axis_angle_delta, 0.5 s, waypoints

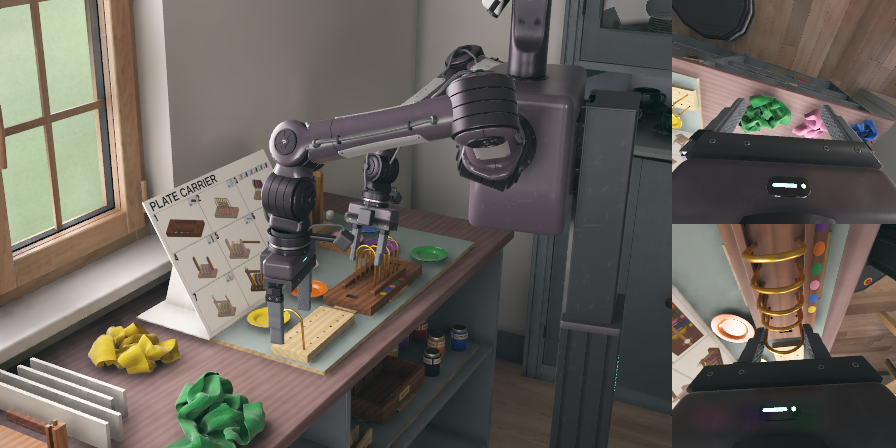R 406 -164 107, 6 31 -95, -98 21 0, 53. L 332 507 285, 0 0 -100, 0 100 0, 110. Base. Camera -159 1765 973, 29 -88 -36, -95 -32 0

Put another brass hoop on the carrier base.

right position: 0.0 0.0 -0.8; rotation: 0.84 -0.53 -0.07 0.8; gripper: 4.4
left position: 0.0 0.1 0.0; rotation: 0.54 -0.84 -0.05 0.1
base: 0.0 0.0 0.0
